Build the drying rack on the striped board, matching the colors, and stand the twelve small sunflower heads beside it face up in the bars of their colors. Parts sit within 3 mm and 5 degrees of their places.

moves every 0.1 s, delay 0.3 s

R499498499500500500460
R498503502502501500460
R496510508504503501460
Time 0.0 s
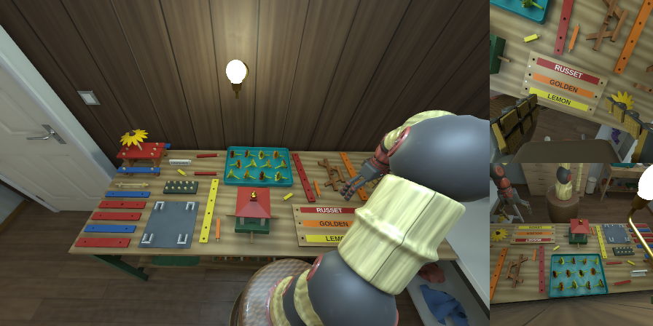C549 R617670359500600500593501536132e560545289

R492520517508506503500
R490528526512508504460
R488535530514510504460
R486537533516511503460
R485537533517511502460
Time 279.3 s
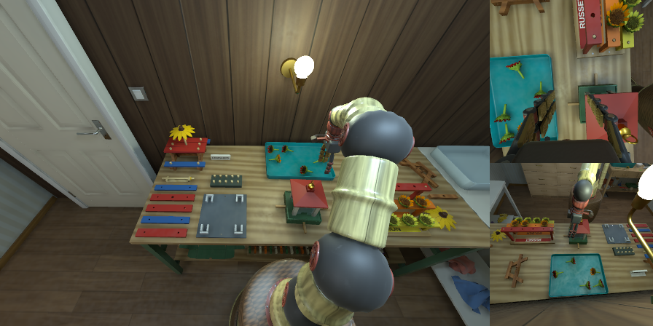C549 R592676409501600499493499400070e558561317

R477528541503502516500
R477530540503502516500
R478529540503502516500
R478529540503502515500
R478529540504503515500
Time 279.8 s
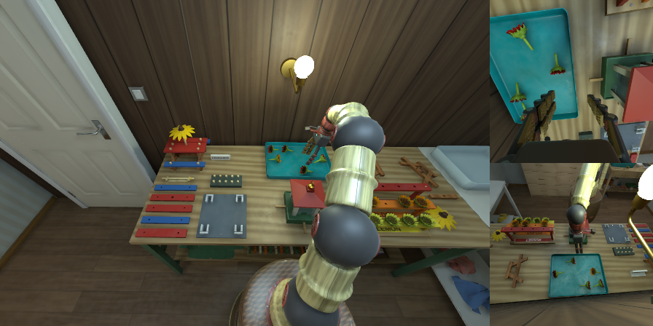C549 R580689430474597502489499401070e565580337

R478529539504503515500
R479528536503502514500
R481525528503502511500
R484521518503502507500
R488514509502502504500
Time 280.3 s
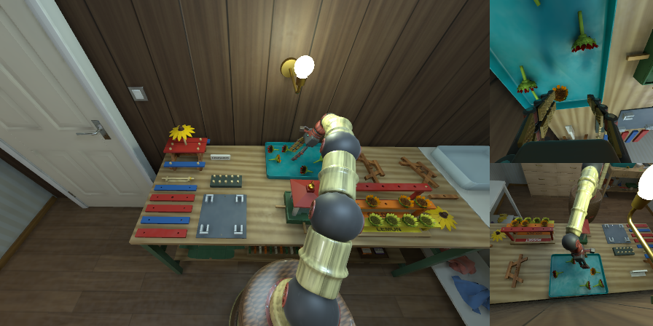C549 R567707453448585506486499401070e571607353

R491509503501501502500
R495505501
R497502500
hold
hold
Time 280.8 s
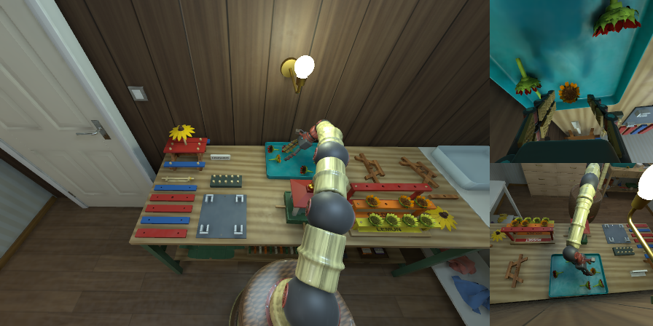C549 R562714457443582508485500401070e571618358

R499498498
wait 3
R500498498
hold
hold
R493505500500500500497
R487513502500499500500
R483519503
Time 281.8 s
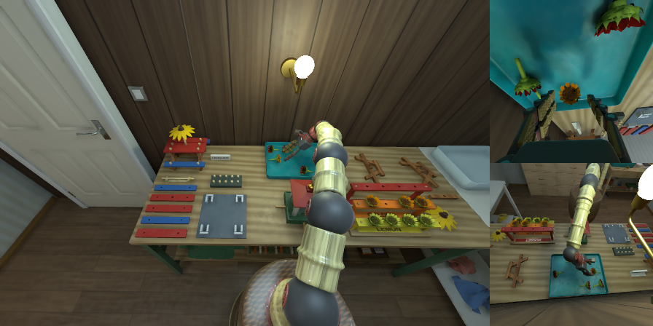C549 R562714457443582509485500401070e571618358

R484519503501499500500
R487515501501499500500
R490510500
R494504500
R497501499
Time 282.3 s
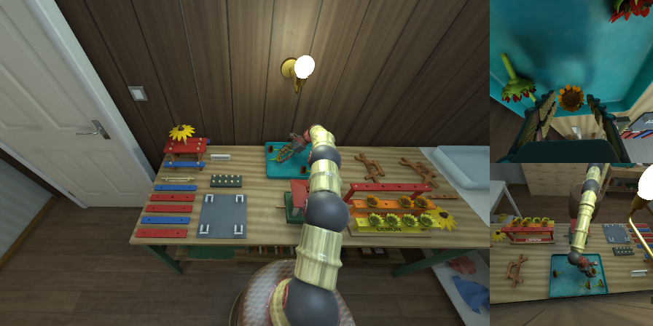C549 R555724459443582508487500401067e567624360

hold
R499498498500499500485
hold
R499498498500500500500
hold
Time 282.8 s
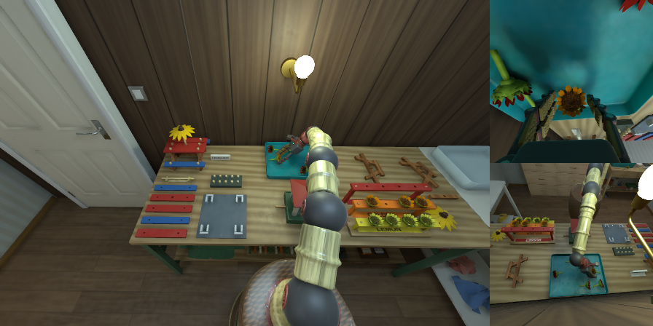C549 R553726459443582507487500401067e567626361

R500498498
hold
hold
R499498499500500500496
hold
R499498498
